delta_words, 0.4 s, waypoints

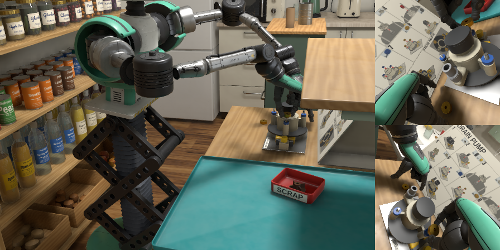R 288 447 1111, 0 100 -1, 96 0 26, 11, tips 15 28 125, 16 63 125, 7 45 65, -10 42 58, -22 41 53. L 370 517 1264, 1 100 -1, -55 1 83, 61, tips 15 4 124, 15 -99 125, 7 -44 74, -10 -40 66, -21 -39 59. Base. Camera 558, -2 39 92, 100 5 0

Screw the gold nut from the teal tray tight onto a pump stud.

R down 7 close 11t500506499i501494499m500500500r500500500l500500500 L right 0 close 22t500486500i499520500m500500500r500500500l500500500 B500500500
